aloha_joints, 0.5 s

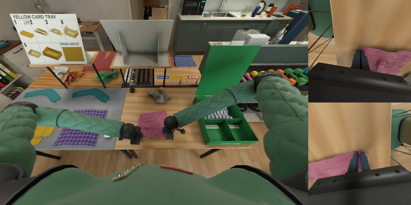R joints 76 37 -125 132 48 -69 18, 409 -99 13, 3 0 -100, -100 1 -3, 10. L joints 57 49 -110 137 31 -68 9, 386 100 16, 14 -21 -97, 99 0 14, 2. Torso joints 832. Base. Head 0 52. Camera 136 1 764, 61 0 -79, 0 -100 0
[1.000, 0.853, -1.913, 2.390, 0.548, -1.184, 0.159, 0.02, 1.324, 0.641, -2.182, 2.308, 0.832, -1.208, 0.319, 0.09, 0.832, 0.000, 0.000, 0.000, 0.002, 0.906]

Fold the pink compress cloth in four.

[1.000, 0.853, -1.913, 2.389, 0.549, -1.183, 0.159, 0.04, 1.324, 0.643, -2.181, 2.301, 0.836, -1.200, 0.311, 0.07, 0.832, 0.000, 0.000, 0.000, 0.000, 0.905]
